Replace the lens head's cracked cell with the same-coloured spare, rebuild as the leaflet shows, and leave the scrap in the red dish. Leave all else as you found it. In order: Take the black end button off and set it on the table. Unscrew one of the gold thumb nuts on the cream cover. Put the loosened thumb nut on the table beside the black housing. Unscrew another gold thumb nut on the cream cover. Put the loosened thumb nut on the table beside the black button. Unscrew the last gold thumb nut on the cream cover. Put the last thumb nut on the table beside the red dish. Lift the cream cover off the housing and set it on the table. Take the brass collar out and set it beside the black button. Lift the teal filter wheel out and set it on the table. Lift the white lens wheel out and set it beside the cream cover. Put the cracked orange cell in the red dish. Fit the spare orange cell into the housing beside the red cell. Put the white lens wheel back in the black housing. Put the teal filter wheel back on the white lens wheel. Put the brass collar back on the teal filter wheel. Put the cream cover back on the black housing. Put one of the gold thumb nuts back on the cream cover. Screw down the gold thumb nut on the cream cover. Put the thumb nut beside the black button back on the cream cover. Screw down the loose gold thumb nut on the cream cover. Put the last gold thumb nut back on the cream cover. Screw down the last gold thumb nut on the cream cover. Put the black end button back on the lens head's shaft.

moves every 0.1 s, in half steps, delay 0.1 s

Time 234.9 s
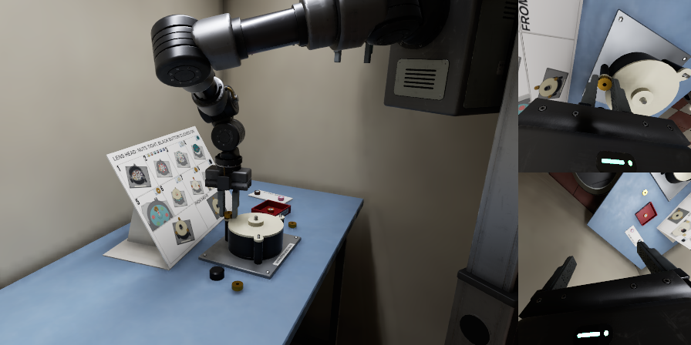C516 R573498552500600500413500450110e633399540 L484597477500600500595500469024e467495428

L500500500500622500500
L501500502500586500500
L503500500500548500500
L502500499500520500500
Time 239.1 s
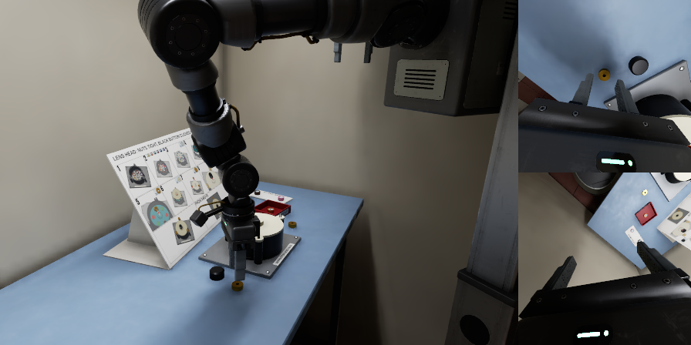C516 R573498552500600500413500450110e633399540 L493608425500600500469500595041e474487393

L500540500e494526526
L498522501e496514517
L502508499
hold
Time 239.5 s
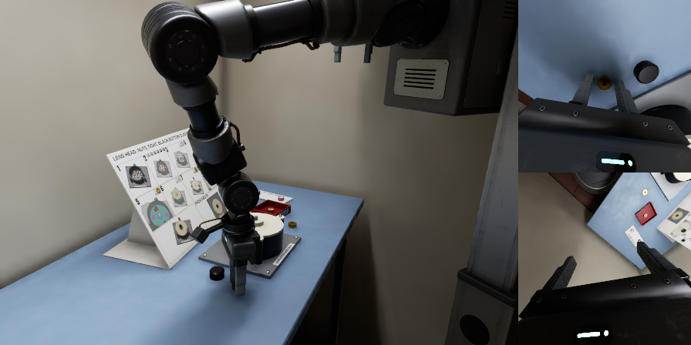C516 R572498552500600500413500450110e633399540 L494616425500600499469501595041e473492398

hold
L502500499500500500460
L500500500
hold
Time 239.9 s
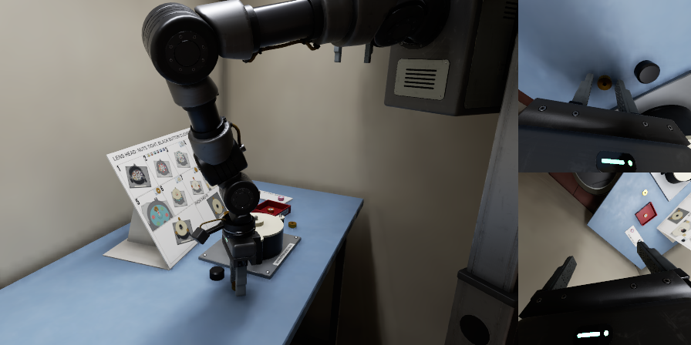C516 R573498552500600500413500450110e633399540 L494616425500600500469500595041e473492398

hold
hold
hold
L500484500500498500500
L503466503500490500500
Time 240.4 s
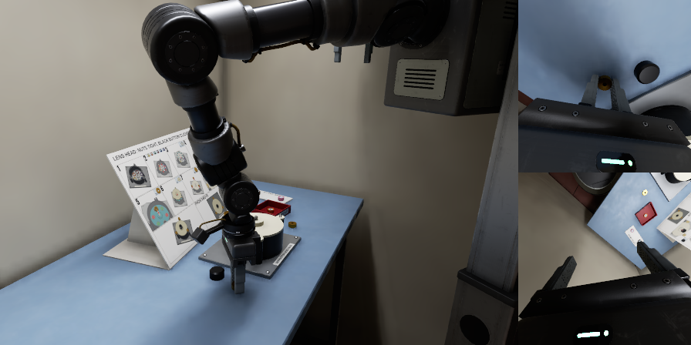C516 R573498552500600500413500450110e633399540 L494616425500600500469500595023e473492398

L507452515500464500500
L513448528500432500500
L517450538500408500500
L519454544500394500500
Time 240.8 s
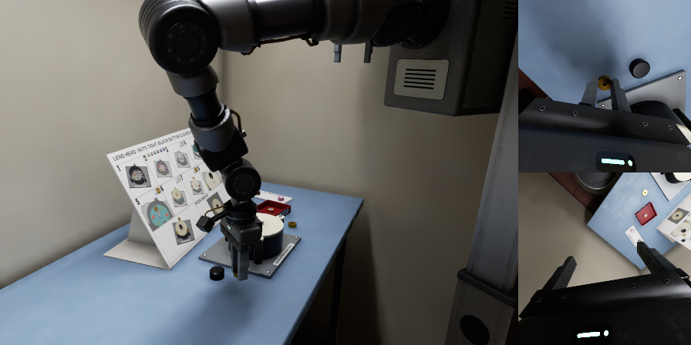C516 R573498552500600500413500450110e633399540 L495608428500600500448500585023e474488395

L520456548500386500500
L519458547500384500500
L520456546500384500500
L520456546500384500500
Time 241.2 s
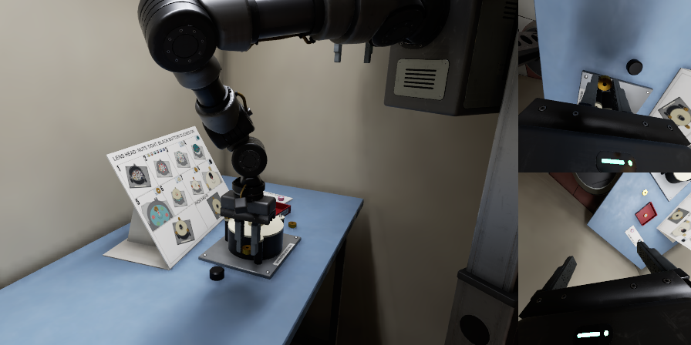C516 R573498552500600500413500450110e633399540 L499599437500600500403500526023e473487397

L520458546500384500500e487504540
L519466544500388500500
L515488537500410500500
L512512527500434500500
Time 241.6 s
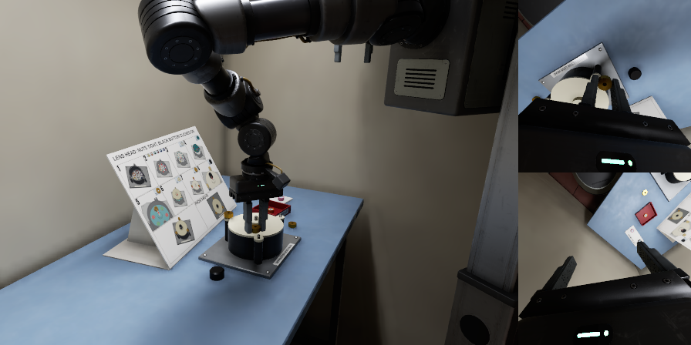C516 R573498552500600500413500450110e633399540 L503591446500600500414500449023e470488404

L507524515500464500500
L504524505500484500500
L502522499
L500518497
